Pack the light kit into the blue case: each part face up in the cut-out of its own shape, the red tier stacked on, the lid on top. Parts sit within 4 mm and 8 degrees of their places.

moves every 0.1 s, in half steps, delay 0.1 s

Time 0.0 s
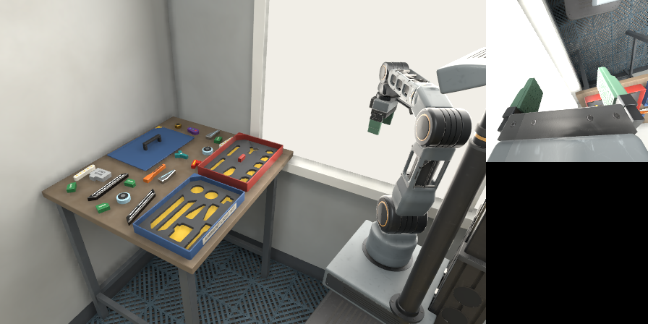C534 R621638512500600500434500425094e620593427

hold
R500498500
R500490500e500490500
R500480500e500478500
R500470500e500468500
R500462500e500462500
R500454500e500460500
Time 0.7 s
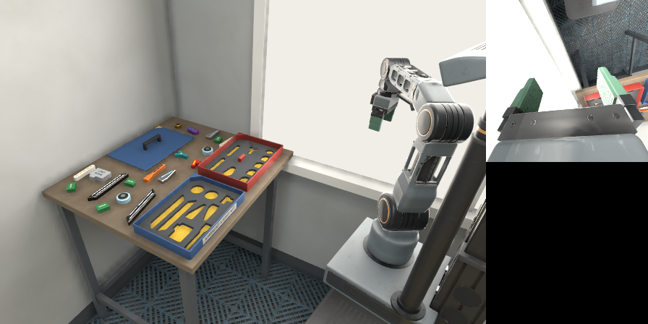C534 R621631512500600500434500425094e620587427

R500450500e500460502
R500456500e500460500
R500458500e500460500
R500460500e500460500
R500460500e500460500
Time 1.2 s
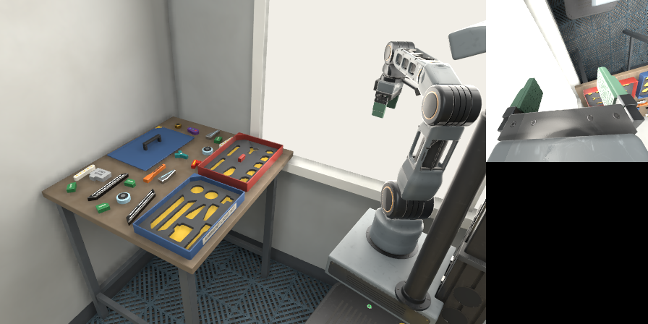C534 R621620512500600500434500425094e620575427

R500460500e500460500
R500462500e500460500
R500460500e500460500
R500462500e500460500
R500460500e500460500
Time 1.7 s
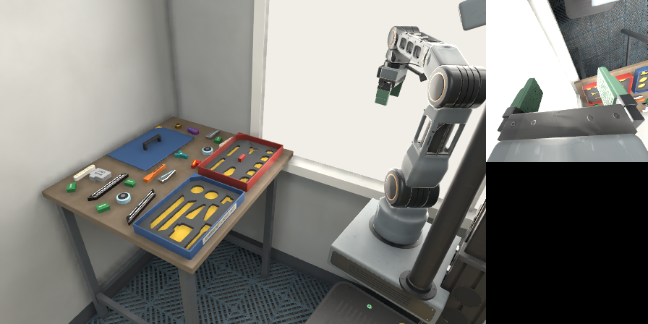C534 R621609512500600500434500425094e620564427

R500458500e500460500
R500462502e500460500
R500462502e500460500
R500460500e500460500
R500460500e500460500
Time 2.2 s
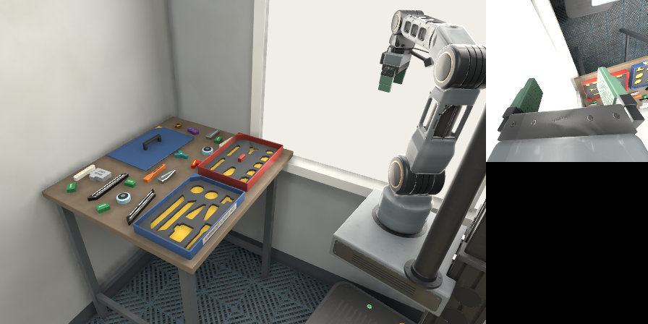C534 R622598512500600500434500425094e620553427

R500460500e500460500
R500460500e500460500
R500460500e500460500
R500462500e500460500
R500466500e500460500
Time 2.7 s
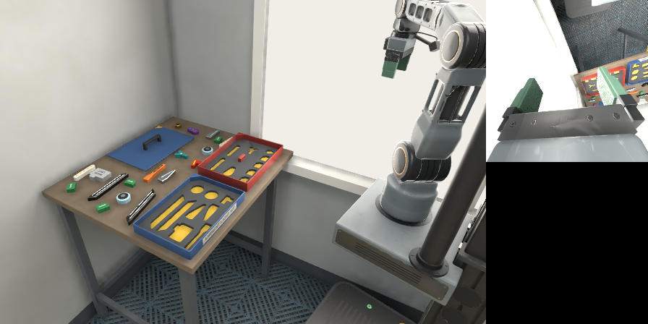C534 R622586512500600500434500425094e620542427

R500476500e500462498
R500486500e500476500
R500494500
hold
hold
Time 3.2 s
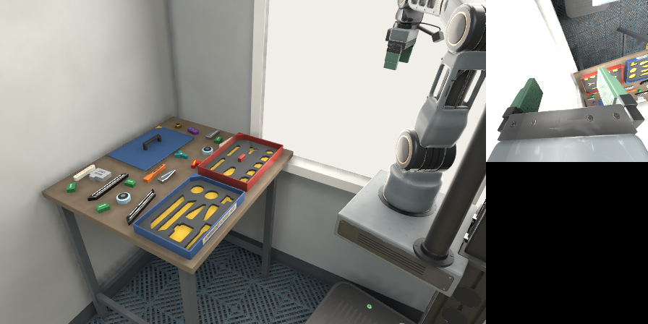C534 R622582512500600500434500425094e620536427

hold
B501500501
B504500509
B510500523
R496500501 B517501539
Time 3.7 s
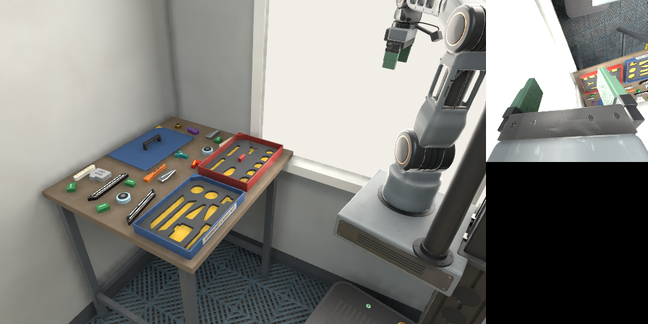C534 R618582513500600500436500423094e619537428

B524501552
B528502561
B531502567
B532502569
B532502568
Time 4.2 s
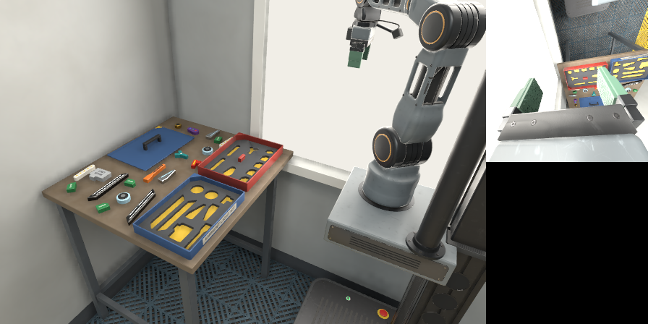C534 R580582516500600500458500409094e606537434

B530502565
B527502556
B522501545
B515501531
B508500518
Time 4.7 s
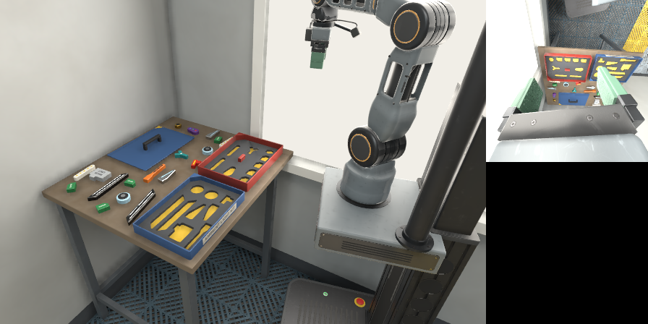C534 R556582512500600500475500403094e594537436

R504498499 B505500503
B512500491
B525500479
B538499469
R496502503 B549498460
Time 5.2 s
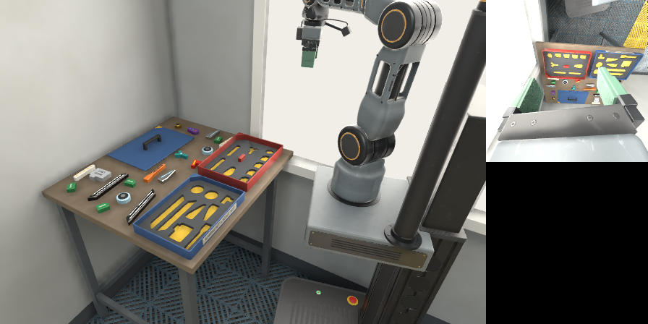C534 R549581517500600500471500404094e583537440

B556498457
B558498456
B558498455
B554498458
B546498465
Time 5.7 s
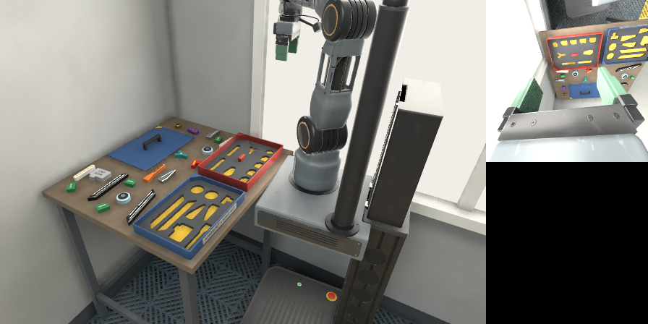C534 R533582536500600500455500411094e554537453

B535499474
B522500485
hold
hold
hold
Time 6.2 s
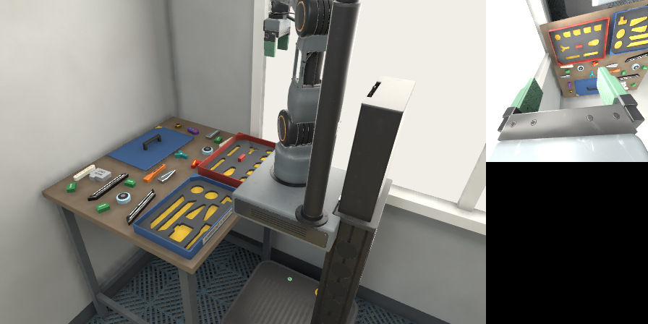C534 R529582542500600500450500413094e544537459

hold
R496500503
hold
hold
hold
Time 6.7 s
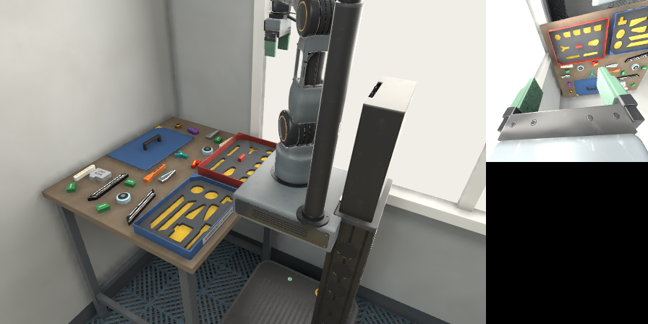C534 R529582542500600500450500413094e544537459

R491508507500508500460
R480520515500518500460
R463536527500534500460
R447550540500552500500
R431560552500568500460
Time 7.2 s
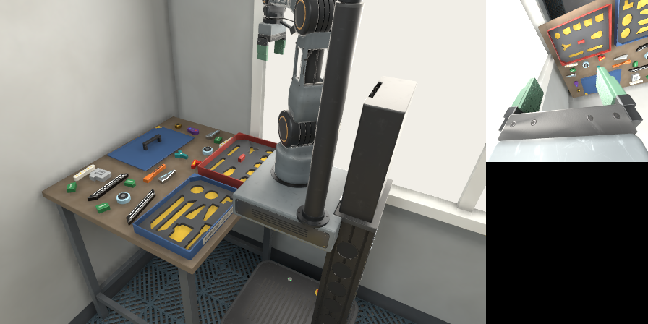C534 R521589548500600500429500429083e543536466

R418564560500578500460
R412566563502584502460
R412568565502586502462
R412568565502586502500
R412568565502584502500
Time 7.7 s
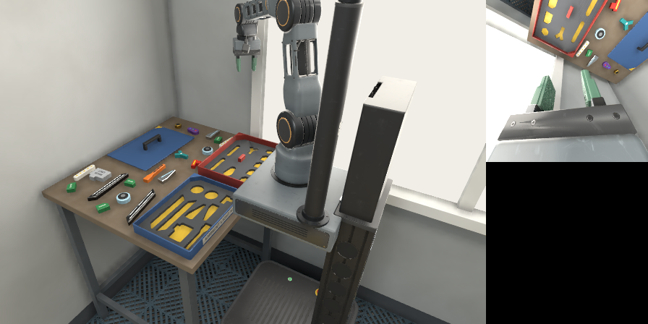C534 R495609567501600500400501509033e533540490

R418568560500578502500
R427566553500570502500
R445566540502554500500
R461566528502536500500
R480566515502520502500
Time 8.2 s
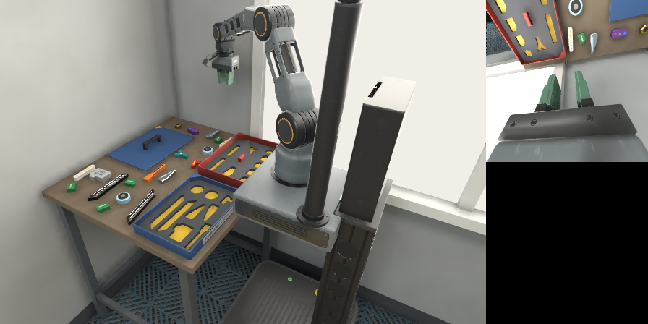C534 R480626578501600499417501556027e520551508

R493568507
R498566502500502502500
R500566502
R500566502
R500566500
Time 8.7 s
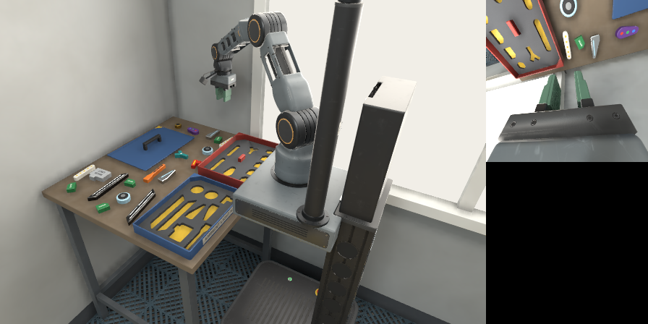C534 R480645579500600500419500559027e517557514

R500568500
R500566500
R500566500
R500566500
R500566500
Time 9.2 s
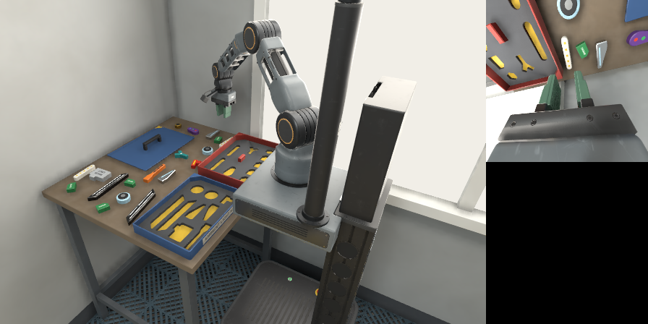C534 R480664579500600500419500559027e514564520

R500566500
R500564500
R500562500
R500550500
R500534500
